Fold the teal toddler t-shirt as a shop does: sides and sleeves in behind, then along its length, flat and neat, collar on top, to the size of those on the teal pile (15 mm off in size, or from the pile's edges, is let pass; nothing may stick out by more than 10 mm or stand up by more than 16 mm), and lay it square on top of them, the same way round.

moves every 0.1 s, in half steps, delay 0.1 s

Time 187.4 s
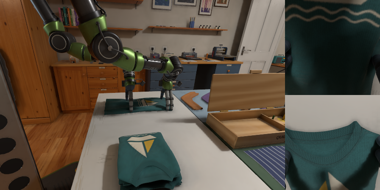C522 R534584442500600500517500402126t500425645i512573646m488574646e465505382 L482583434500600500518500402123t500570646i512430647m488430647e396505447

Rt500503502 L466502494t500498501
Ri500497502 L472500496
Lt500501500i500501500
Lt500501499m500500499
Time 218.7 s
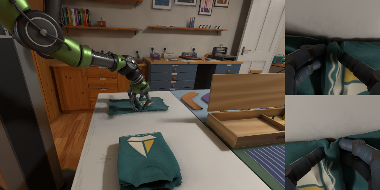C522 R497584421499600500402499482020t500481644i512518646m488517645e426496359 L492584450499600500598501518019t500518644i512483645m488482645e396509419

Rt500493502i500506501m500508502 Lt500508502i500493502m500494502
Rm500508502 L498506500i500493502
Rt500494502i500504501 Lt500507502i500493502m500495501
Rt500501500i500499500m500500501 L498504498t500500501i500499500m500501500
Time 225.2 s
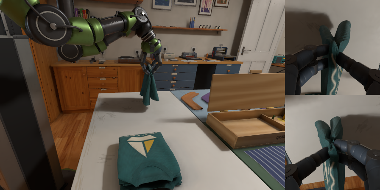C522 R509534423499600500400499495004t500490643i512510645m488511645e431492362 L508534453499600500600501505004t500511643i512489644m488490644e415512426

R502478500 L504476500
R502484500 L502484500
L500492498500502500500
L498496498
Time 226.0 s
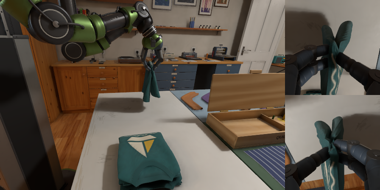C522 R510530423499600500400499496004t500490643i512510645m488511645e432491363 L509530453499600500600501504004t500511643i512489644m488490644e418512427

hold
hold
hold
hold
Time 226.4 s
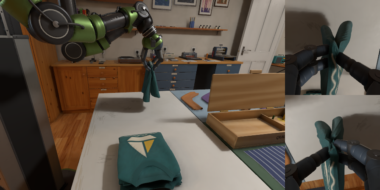C522 R510530423499600500400499496004t500490643i512510645m488511645e432491363 L509530453499600500600501504004t500511643i512489644m488490644e418512427

hold
hold
hold
hold
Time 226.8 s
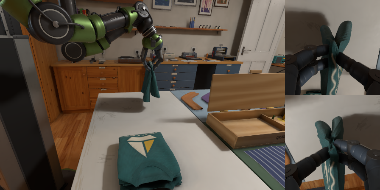C522 R510530423499600500400499496004t500490643i512510645m488511645e432491363 L509530453499600500600501504004t500511643i512489644m488490644e418512427

hold
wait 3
R498496492500502498500 L500498492502502498500
R497494484500504496500 L501498484502504496500
R497494476500508498500 L505496476502506496500
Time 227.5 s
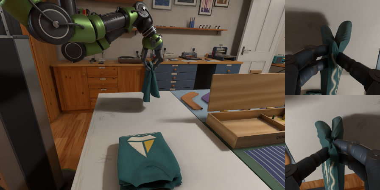C522 R510530423499600500400499496004t500490643i512510645m488511645e432491363 L509530453500600500600500504004t500511643i512489644m488490644e418512427

R496494472502510498500 L506496472500508496500
R498496468500512500500 L508496467500510496500
R498496464500512500500 L510496463500512496500
R498494460500514500500 L510496457500514496500
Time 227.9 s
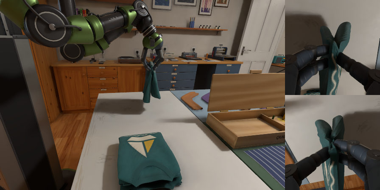C522 R510530419501600500400501502004t500490643i512510645m488511645e431493360 L511530448502600500600498499004t500511643i512489644m488490644e417512427

R495494454500514500500 L509494453500516496500
R493496448500516500500 L509494447500518494500
R493496446500518500500 L511494443498518494500
R493494442500520498500 L510494439498520494500
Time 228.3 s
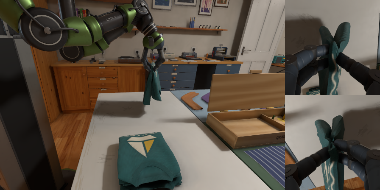C522 R510529411500600500401500510003t500490643i512510645m488511645e430495357 L513529441504600500599496490004t500511643i512489644m488490644e417512427

R492494438500520498500 L512494435498520494500
R490494434500522500500i500485493 L512494431500522494500
R488496433500522500500 L510494427498522494500
R488496429498524500500 L510496423498524492500
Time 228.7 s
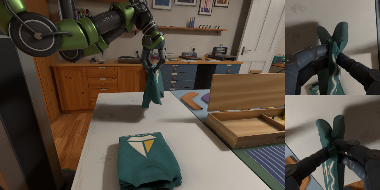C522 R509528401501600500402501522003t500490643i512510645m488511645e428498352 L516529430508600499597492478004t500511643i512489644m488490644e417512427

R486496425498524500500 L509496419498524492500
R484494425500526500500 L507496413498526492500
R481496421500526500500 L507494411496526494500
R481496419500526500500 L505496408496528492500
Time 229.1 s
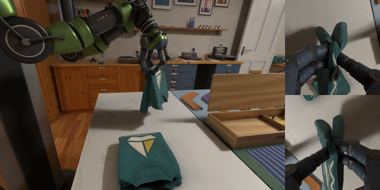C522 R507528389501600500407501536003t500490643i512510645m488511645e425502347 L518528416511599497593488464004t500510642i512489644m488490644e418512427

R481496417498528500500 L504496406496528492500
R479496417498528500500 L502496404496528492500
R479496417498528500500 L502496402496528492500
R477498417500528500500 L500498402494528494500i500516494
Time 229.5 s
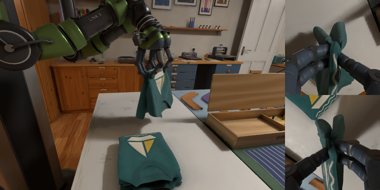C522 R505527374501600500414501551003t500491643i512510645m488511645e421505341 L520528400515599492585484450004t500510642i512489644m488490644e420512427

R477498415500528500500 L500498400494528494500
R477500415500530500500 L500498398494530494500
R477500417498530500500 L498498398494530492500i500516493m500515494
R477500419498530500500 L498498398494530492500t500481490
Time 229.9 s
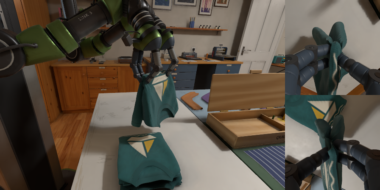C522 R501527360501600500424501565002t500491642i512510645m488511645e417507335 L520528382516598487575479437003t500510642i512489645m488490644e424512426

R477500419498528500500 L498498400494528494500
R479500421500528500500 L498500400494528494500i500516493m500515493
R481500423500528500500 L498500402492528494500
R482500425500528500500 L498502404492528494500
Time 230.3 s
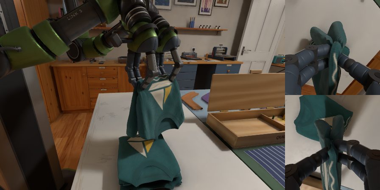C522 R498527345501600499436501577002t500491642i512510645m488511645e414509330 L521528364517597481562475425003t500510642i512489645m488491645e429512422

R482502427498528500500 L498500406492528496500
R484502431498526500500 L499500410494526496500
R486502435498526500500 L499500412494526496500
R488502439498524500500 L499502416494524496500
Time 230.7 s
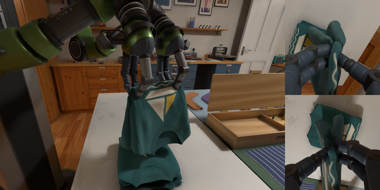C522 R495528332501600499450501587002t500491642i512510645m488511645e411510327 L521528347516595475548470417002t500510642i512489645m488491645e435510418

R488502441498524500500 L499502420492524496500i500516493
R491502442498522498500 L500502424492522498500
R493502446500522498500 L500502428494522498500
R493502450500520500500 L500500432494520498500i500516493
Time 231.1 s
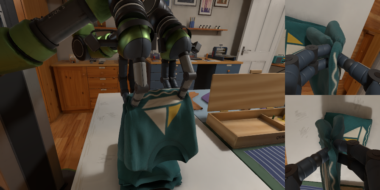C522 R494528322501600499463502593002t500491642i512510645m488510645e410510325 L522529333513594469535466412002t500509642i512490645m488491645e440509412

R495502454500520500500 L500502438494520498500
R496502458498518500500 L501502442494518498500
R498502462498516500500 L503502448494516498500
R498500466498514500500 L501500454496514498500
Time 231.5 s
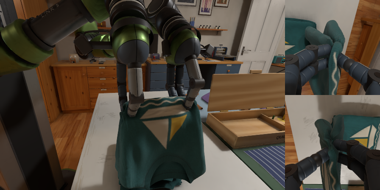C522 R494529313501600499475502597002t500491642i512510645m488510645e411510323 L522529321510593465524463410002t500509642i512490645m488491645e446506407

R498500470500512500500 L502500458496512498500
R498500472 L500500464496508498500
R498500474 L500500470
R501500476 L501500478496502500500
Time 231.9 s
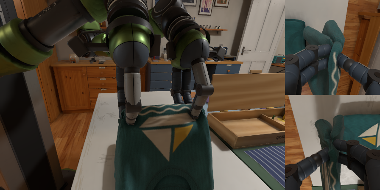C522 R494529307501600498482502598001t500491642i512510645m488510645e411510322 L523530313508592462517461409002t500509642i512490645m488491645e449504403

R501500482 L501500482
R499500488 L499500490
hold
L498498500
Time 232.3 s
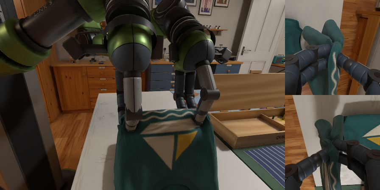C522 R494530303501600499482502598001t500491642i512510645m488510645e412510321 L523530309507592460516460410002t500509642i512490645m488491645e451503401

hold
hold
hold
hold
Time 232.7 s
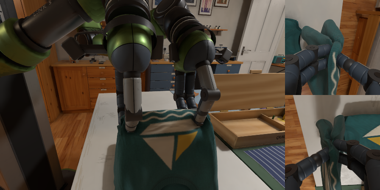C522 R494530303501600498482502598001t500491642i512510645m488510645e412510321 L523530309507592460516460410002t500509642i512490645m488491645e451503401

R498498504 L498498504
hold
hold
hold
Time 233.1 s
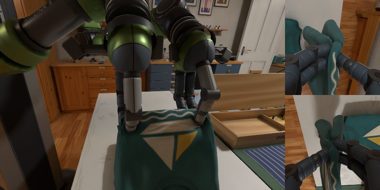C522 R494530303501600498482502598001t500491642i512510645m488510645e412510321 L523530309507592460516460410002t500509642i512490645m488491645e451503401

hold
hold
hold
hold
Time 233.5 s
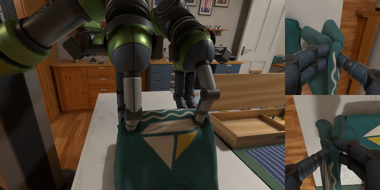C522 R494530304501600498482502598001t500491642i512510645m488510645e412510321 L523530309507592460516460410002t500509642i512490645m488491645e451503401

hold
hold
hold
hold
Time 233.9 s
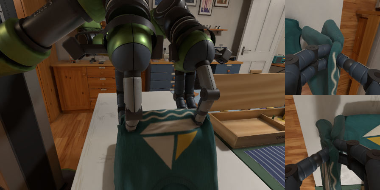C522 R494530304501600498482502598001t500491642i512510645m488510645e412510321 L523530309507592460516460410002t500509642i512490645m488491645e451503401

R498506502 L498504502
R498512502 L498512502498498500500
R498518504 L496518504
R498520506 L496520506
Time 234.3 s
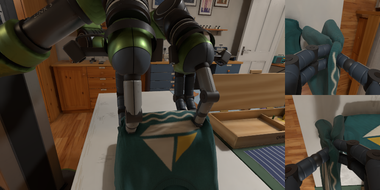C522 R494531304501600498482502598001t500491642i512510645m488510645e411510321 L523531309507591460517459410002t500509642i512490645m488491645e450503401

R498524508 L496520508
R497524510 L497522510
R495522514 L497522514
R495518520496500500500 L495518520498500498500
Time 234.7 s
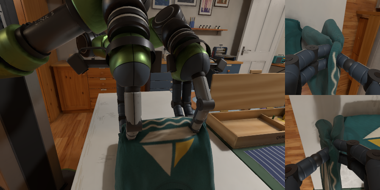C522 R494535305501600498482502598001t500491642i512510645m488510645e410510321 L523535310508591460517459410002t500509642i512490645m488491645e449504402

R494514526494500498500 L494514528494500498500
R494510532494500498500 L492510533492500498500
R492508537494500498500 L492508537492500498500
R492510539494500498500 L492510539492502498500
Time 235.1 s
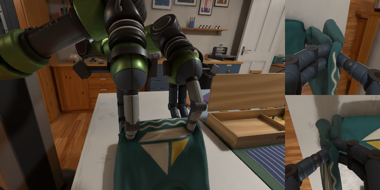C522 R493538309501600495482505598001t500491642i512510645m488510645e408510322 L522538315508590457517456412002t500509642i512490645m488491645e446506406

R492512539492500498500 L492512539492500498500
R492514539 L492514537492500498500
R492516537494502498500 L492516537494500498500
R492518537494502498500 L492518535494500498500
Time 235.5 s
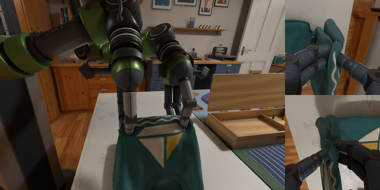C522 R492540316502600491482509598001t500491642i512510644m488510645e406511323 L521540321509588453516452414002t500509642i512490645m488491645e442508411

R492518535492500498500 L492518535494500498500
R492518535492500498500 L494520534492500498500
R492518533492500498500 L492518533492502498500
R494518530494500498500 L494518532492500498500
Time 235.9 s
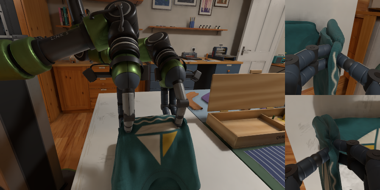C522 R491544322503599486483514597001t500491642i512510644m488510645e405511325 L520544327510586449516448416002t500509642i512490645m488491645e438509415

R494518530494500500500 L494518530494500498500
R494516528494500500500 L494518528494500498500
R494516526494500498500 L494516526494500498500
R493516524 L493516524494500500500
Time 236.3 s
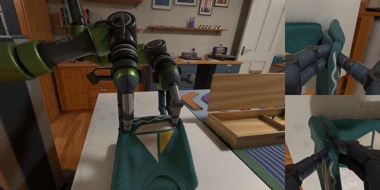C522 R490547327503598482482518597001t500491642i512509644m488510645e405511326 L519547332511583446515445418002t500509642i512490645m488491645e435510418

R493514522496500498500 L493514522494500500500
R493512520496500500500 L495514520
R495512518496500500500 L495512518496500498500
R497510516 L495510514496500498500
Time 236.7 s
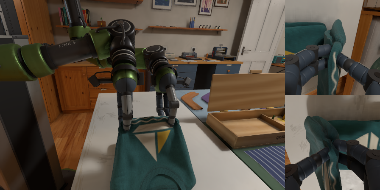C522 R489550330504598480482521596001t500491642i512509644m488510645e405511327 L518550336511582443515442420001t500509642i512490645m488491645e432511420

R497506510498500498500 L497506510
hold
hold
hold
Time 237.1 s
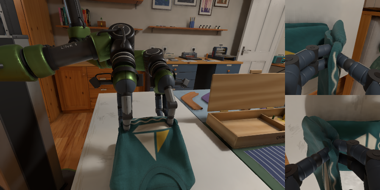C522 R489551332504598479483522596001t500491642i512509644m488510645e405511327 L518551338511581442515441421001t500509642i512490645m488491645e431511421

hold
hold
hold
L498498498
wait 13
R498504504498500500500 L498502506498500500500
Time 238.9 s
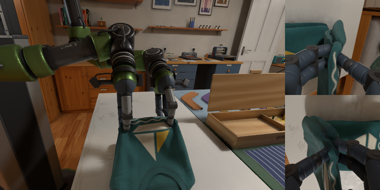C522 R489551332504598479483522596001t500491642i512509644m488510645e405511327 L518551337511581442515441421001t500509642i512490645m488491645e431511421

R498508508496500500500 L497506510496502500500
R497512514494500500500 L495512516
R495514518m500484493 L495514518496500498500
R495516520496500500500 L495516522494500498500
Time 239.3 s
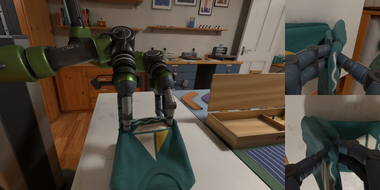C522 R489552334504597476482524595001t500491642i512509644m488510645e405511328 L518552339511580440514440422001t500509642i512490645m488491645e431511422

R495518522496502498500 L495518522494500498500
R493522524494502498500 L495520524494500498500
R493524524494500498500 L495522524494500498500
R493526524492500498500 L496526526492500498500
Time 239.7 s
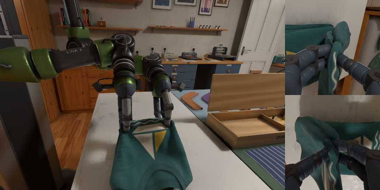C522 R488556337505596473483527595001t500491642i512509644m488510645e406510329 L517556343512577438514437424001t500509642i512491645m488491645e429512423

R496526526 L494528526492500498500
R496526526494500498500 L494528526492500498500
R494526528494500498500 L494528526494500498500
R494528526492500498500 L496528526494500498500
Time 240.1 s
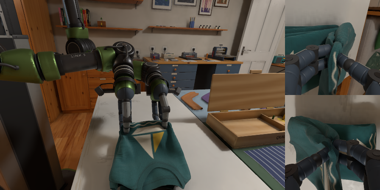C522 R488561342506595469483531594001t500491642i512509644m488510645e407510331 L516561348512574434513433427001t500509642i512491645m488491645e428512424

R494528526492500498500 L495528524492500498500
R495528524494500500500 L495528524492500498500
R495526522494500498500 L495526522492500498500
R495526520494500498500 L495524522494500498500
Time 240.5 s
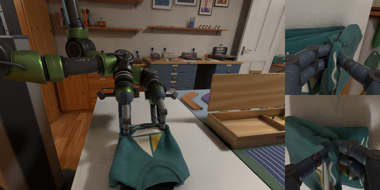C522 R487566346506594465483535592001t500491642i512509644m488510645e409509334 L516566352513571431513430430001t500509642i512491645m488491645e427512425

R493524520494500498500 L495522520494500500500
R495520520 L495520520496500500500
R495516520496500500500 L495518518496500498500
R495514516496500500500 L495516518496500498500
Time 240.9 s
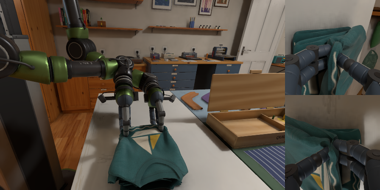C522 R487570350507592462484539591001t500491642i512509644m488510645e412508337 L515570356513568428513427433001t500509642i512491645m488491645e428512425

R495512516496500498500 L495512514
L497506510
hold
R498500500
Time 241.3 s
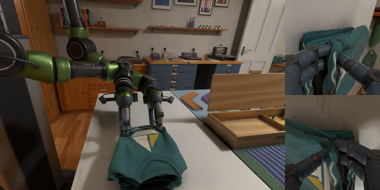C522 R486572352507591460484541590001t500491642i512509644m488510645e413507339 L515572358513567427512426434001t500509642i512491645m488491645e428512425

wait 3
L498500502
R498500502 L498500504
R496500504 L496500506498500500500
Rt500517491i500486494m500485493 L496498506t500483492i500514494m500514494
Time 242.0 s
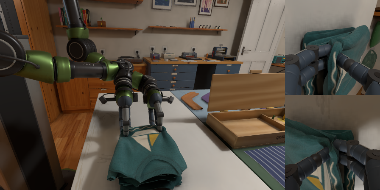C522 R486572353507591460484541590001t500491642i512509644m488510645e413507339 L515572359513567427512426434001t500509642i512491645m488491645e428512425

R498498500t500515493i500488495m500487494 L496496502t500485493i500512495m500512495
R500496496t500514494i500489496m500488495 L498494498t500486493m500511495
R500496492t500509496i500493497m500492497 L500492496t500490496i500508497m500508497
R499496490t500499500i500501500m500501500 L500492494t500501500i500499500m500499500
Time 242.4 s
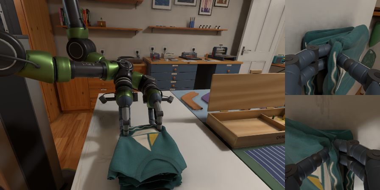C522 R486572353507591460484541590002t500491643i512510645m488510645e413507339 L515572359513567427512425435002t500510643i512491645m488491645e428512426

R500494492t500491503i500507502m500506502 L500490494t500508503i500493502m500493502
R500492494t500490503i500508502m500508502 L500490496t500510503i500491502m500491502
R498492496t500488502i500510501m500510501 L500490498t500511502i500489501m500490501
R496492498t500494501i500505500m500506500 L500490502t500506501i500495500m500495500
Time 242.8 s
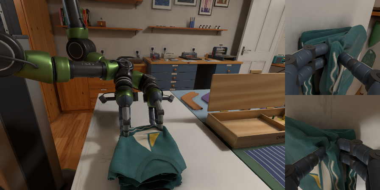C522 R486571352507591460484541590016t500483645i512516647m488516647e413508338 L515570358513567427512425435017t500518645i512484647m488484647e428512426

R494490500502500500500t500495500i500505500m500505500 L500490504t500505500i500495500m500495500
R492488502504500502500t500497500i500504500m500504500 L500488508t500503500i500497500m500496500
R488486505t500496500i500505500m500504500 L503486510t500504500i500495500m500495500
R486484505506500502500t500496500m500503500 L507484512t500503500
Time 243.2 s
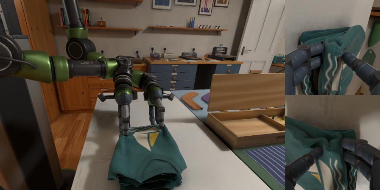C522 R486569352507592461484539590029t500476646i512522647m488523647e412508338 L515569359513567427512425435029t500524646i512478647m488477647e427512426

R484484507508500502500t500495500i500505500m500505500 L509484514t500505500i500495500m500495500
R482484505510500501500 L513484513
R478484501512500501500t500495500i500505500m500505500 L515484511t500505500i500495500m500495500
R474484498512500501500 L521484511502502500500
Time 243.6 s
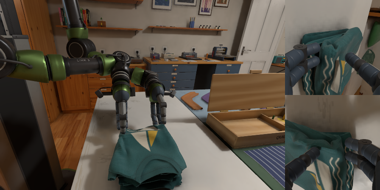C522 R483567353506594466483535592039t500471646i512527647m488527647e410509336 L517566362513567427512425435039t500529646i512473647m488473647e427512426

R465486492512496503500t500496500i500504500m500504500 L530486506512504499500t500504500i500496500m500496500
R457490488512492503500t500497500i500504500m500504500 L538488502520508499500t500503500i500497500m500497500
R453492483512490503500t500497500 L544488493528510500500t500503500i500497500m500497500
R455494479512488503500t500497500i500503500m500503500 L541492488530512500500t500503500i500497500m500497500
